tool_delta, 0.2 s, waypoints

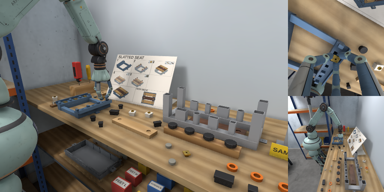R -227 287 899, 0 100 0, 79 0 -62, 19, tips 0 -17 145, 16 8 146, -15 9 146. Base. Camera 354, 0 30 95, 100 2 0

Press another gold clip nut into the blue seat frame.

R501499518500500499485t500505498i488496495m511496495 B499500500
